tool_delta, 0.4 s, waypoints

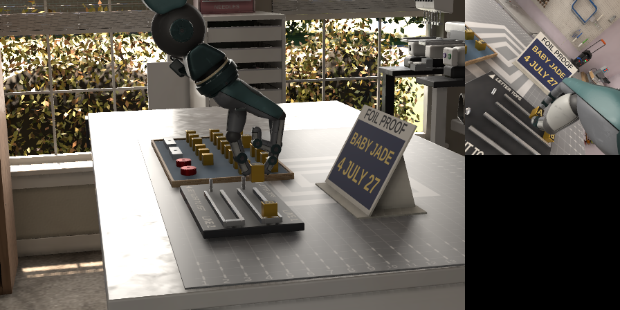R 32 268 1127, 0 100 0, 98 0 19, 7, tips 15 31 124, 16 61 125, 6 45 63. Base. Camera 348, 0 22 98, 100 2 0

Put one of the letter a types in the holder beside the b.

R501500500500500500493t501511497i501489496m500500500 B446500500
